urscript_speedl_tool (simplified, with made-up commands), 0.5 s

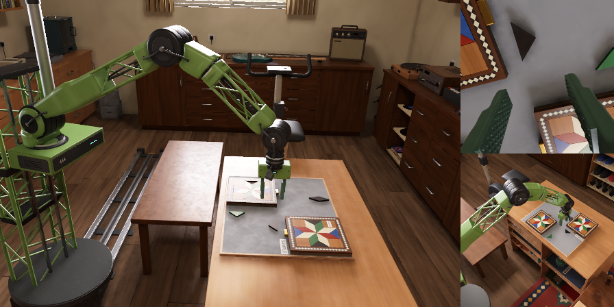R 164 720 1191, 0 100 0, -100 0 5, 60. Base. Camera 831, 1 42 91, 100 -2 0

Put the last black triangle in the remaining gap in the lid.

speedl(in_tool([0.062, -0.012, 0.130, 0.01, 0.01, 0.03]), a=5)
rq_move(147)
set_base([0.000, 0.000, 0.000])
